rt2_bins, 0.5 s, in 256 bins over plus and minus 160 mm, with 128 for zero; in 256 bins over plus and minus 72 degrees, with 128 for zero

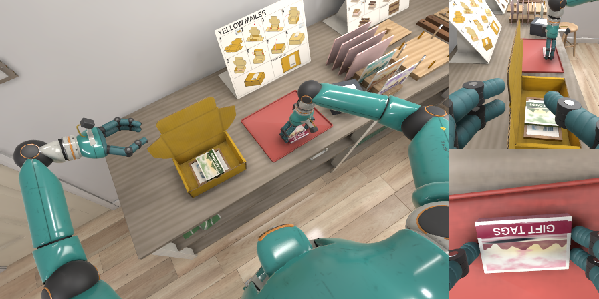R 479 -345 821, 0 1 -100, 3 100 1, 86, tips 0 -51 146, 12 52 147, -12 52 147. L 595 170 1099, 2 -91 -42, -100 -1 -2, 36, tips 0 27 146, 12 -26 147, -12 -26 147. Base. Camera 158 70 1609, 45 -15 -88, -48 -87 -11

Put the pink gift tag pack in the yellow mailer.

0 128 128 129 128 128 128 122 128 134 127 128 122 128 128 122 127 128 128 128 128 128 128 182 128 128 128 128 128 128 128 128 128 128 128 128
